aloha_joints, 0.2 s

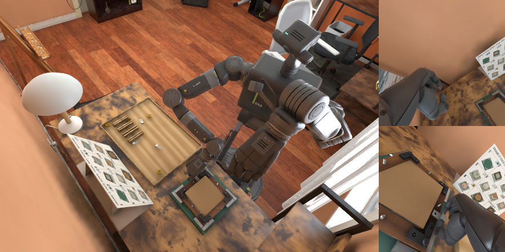R joints 63 36 -96 113 22 -88 98, 424 -140 42, -2 -8 -100, 97 -24 0, 5, tips 18 33 106, 18 60 108, 6 45 63, -10 43 56, -22 42 51. L joints 121 -1 -56 33 65 -98 18, 581 34 620, 0 0 -100, -97 25 0, 6, tips 17 -32 106, 18 -62 108, 6 -43 74, -10 -41 66, -22 -39 59. Torso joints 320. Base. Camera 893 35 1145, -53 -27 -81, -56 82 8
[2.116, -0.015, -0.974, 0.574, 1.130, -1.713, 0.312, 0.06, 0.017, -0.032, 0.106, 0.018, -0.062, 0.108, 0.006, -0.043, 0.074, -0.010, -0.041, 0.066, -0.022, -0.039, 0.059, 1.095, 0.631, -1.678, 1.972, 0.392, -1.537, 1.706, 0.05, 0.018, 0.033, 0.106, 0.018, 0.060, 0.108, 0.006, 0.045, 0.063, -0.010, 0.043, 0.056, -0.022, 0.042, 0.051, 0.320, 0.000, 0.000, 0.000]

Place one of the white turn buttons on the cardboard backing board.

[2.116, -0.015, -0.974, 0.574, 1.130, -1.713, 0.312, 0.06, 0.017, -0.032, 0.107, 0.017, -0.062, 0.108, 0.006, -0.043, 0.074, -0.010, -0.041, 0.066, -0.021, -0.039, 0.059, 1.092, 0.620, -1.677, 1.963, 0.389, -1.538, 1.708, 0.00, 0.018, 0.036, 0.104, 0.019, 0.052, 0.105, 0.006, 0.046, 0.063, -0.010, 0.042, 0.056, -0.021, 0.042, 0.051, 0.320, 0.000, 0.000, 0.000]
